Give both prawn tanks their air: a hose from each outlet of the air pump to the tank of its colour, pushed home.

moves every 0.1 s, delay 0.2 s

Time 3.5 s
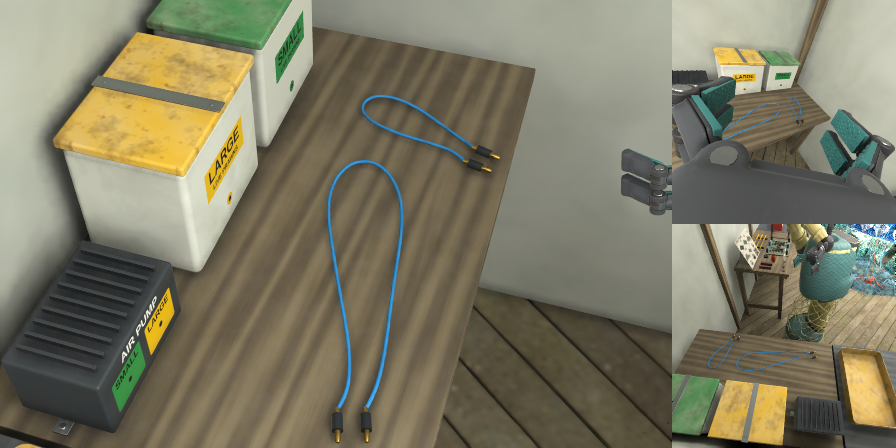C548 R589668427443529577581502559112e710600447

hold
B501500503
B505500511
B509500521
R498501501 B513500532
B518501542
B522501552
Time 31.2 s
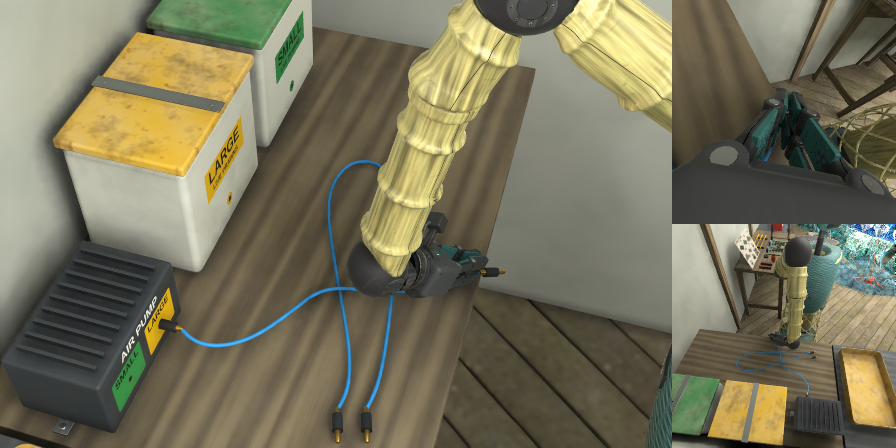C548 R554778478566557548559500419005e551630451

R491482507500499500500
R485485512500497500500
R480493515500496500500
R479500516500496500500
R483507513500497500500
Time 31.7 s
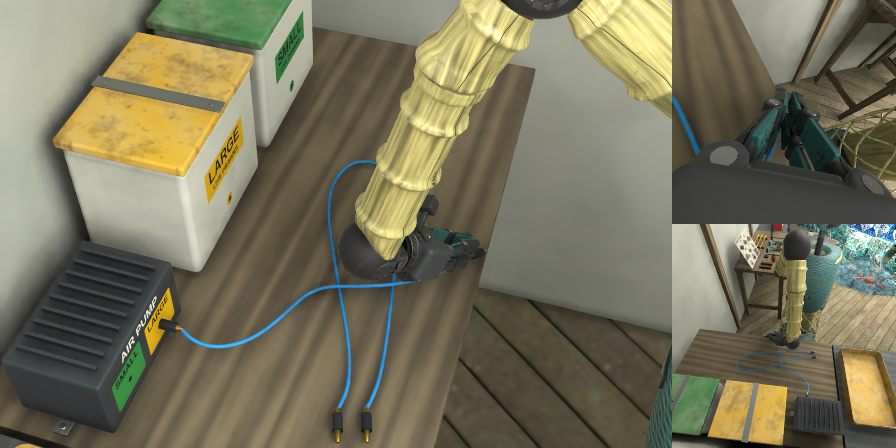C548 R550771482565557550561500421005e555626452

R487512510500498500500
R492514506
R495513503
R498507501
hold
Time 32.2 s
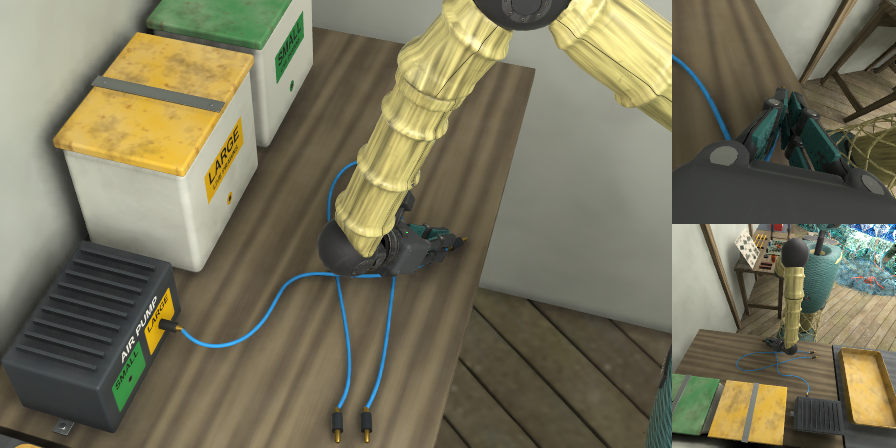C548 R542776487563557552564499423005e551631454

hold
R500500500500499500500
hold
R500500500500500500529
R501498500
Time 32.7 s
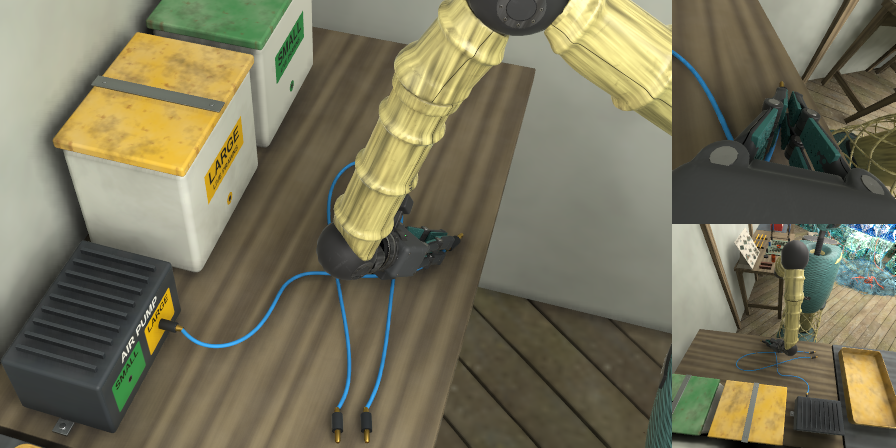C548 R542777487563557553564500423005e550632454

hold
R500499500
hold
hold
hold
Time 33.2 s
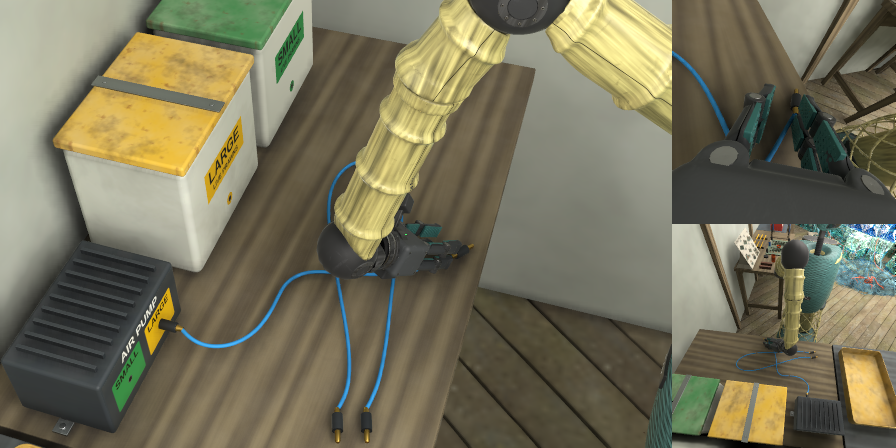C548 R542777487563557552564500423034e550632454

hold
hold
R504500496500500500506
R508500493
R511500495
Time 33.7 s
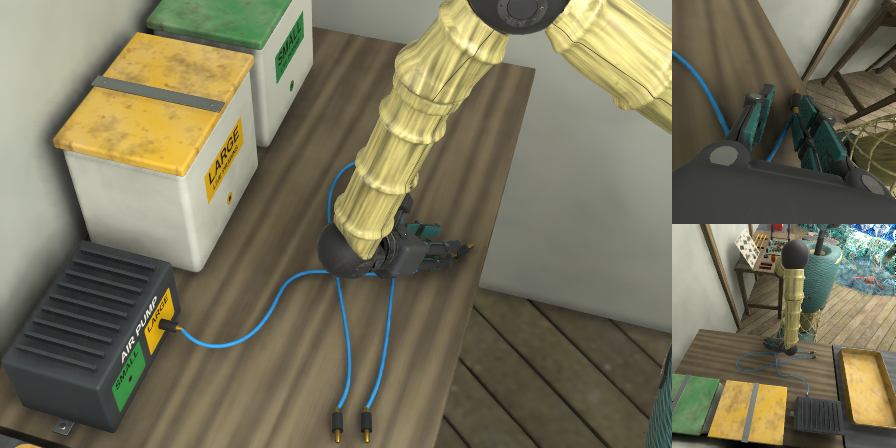C548 R542777487563557552564500423034e550632454

R513500500
R513501505
R512501508
R508503507
R505506504
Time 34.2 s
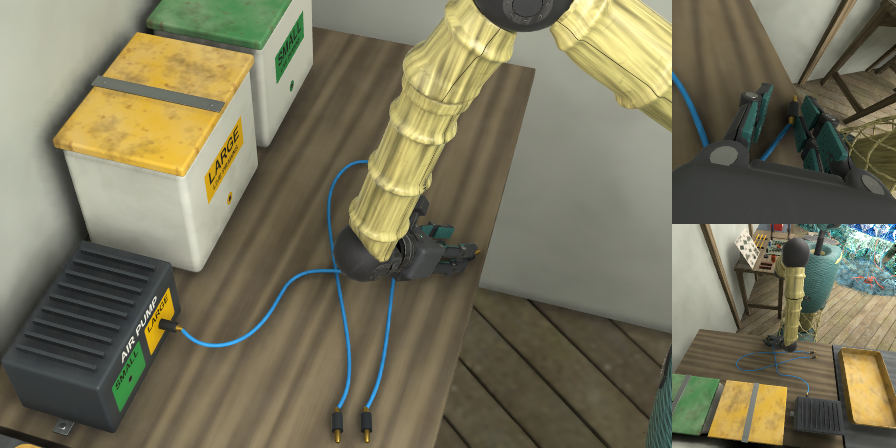C548 R548777487563557552564500423040e551631453

hold
R502504500500500500500
hold
hold
R503501499
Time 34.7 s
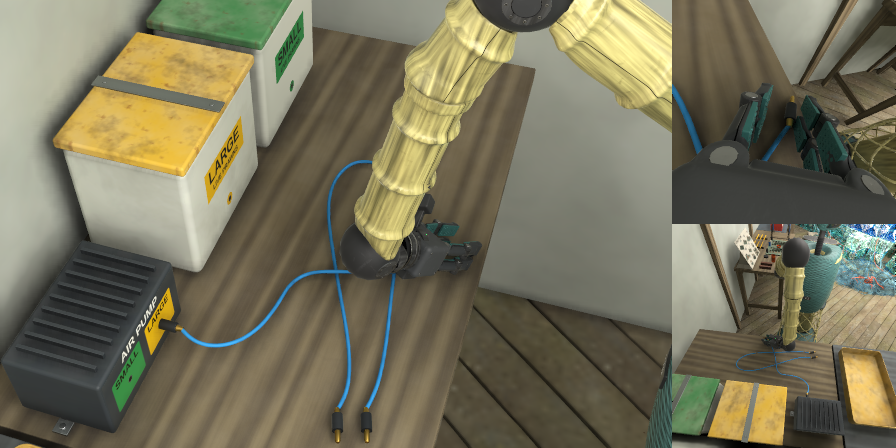C548 R550778488562557553564501423040e551631454

R505500498500500500494
R507500500
R507500501
R504500502
hold
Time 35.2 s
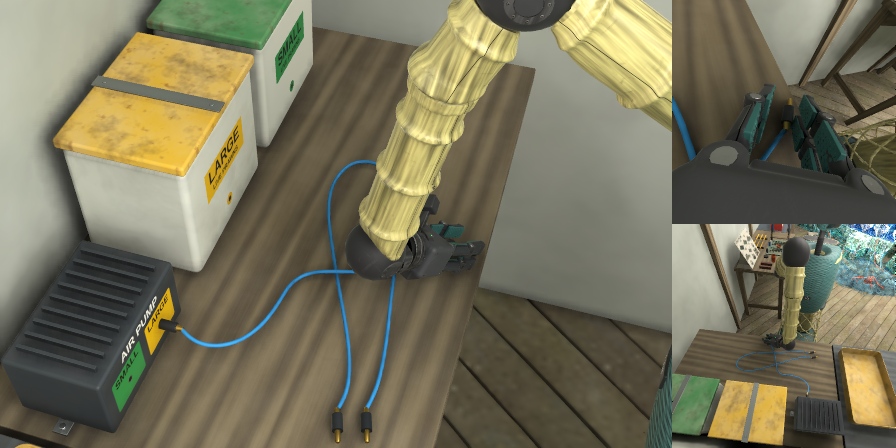C548 R552778488562557553564501423034e551630453

R500501500
R500501499
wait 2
R499500498
R499500498499500500490
R499500498
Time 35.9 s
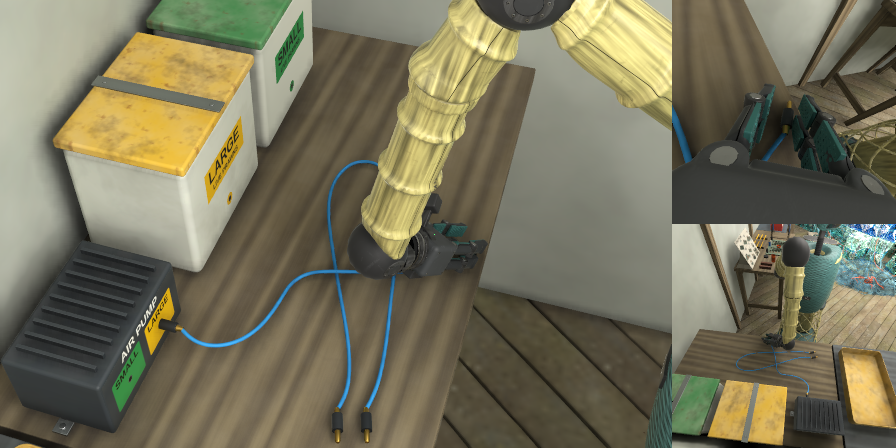C548 R553778489563557553564501423034e552630453

hold
hold
R500500500500500500476
hold
hold
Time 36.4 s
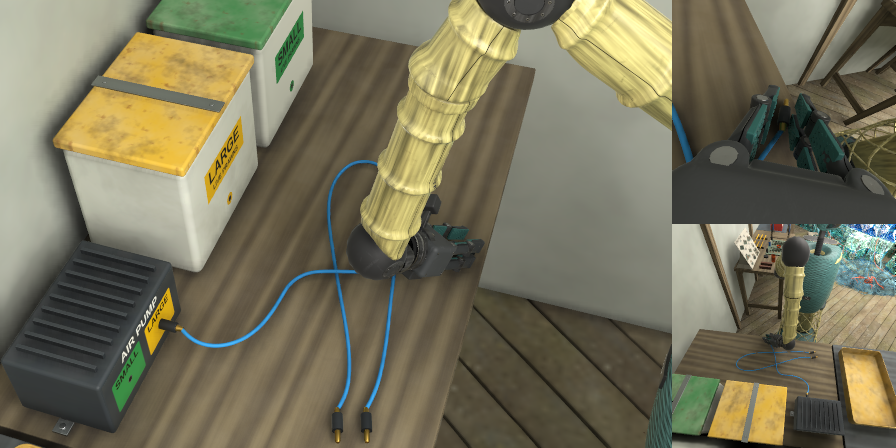C548 R552778488563557553564500423021e552630453

hold
hold
hold
R498491501500497500500
R495482502499494500500
R492474502499489501500
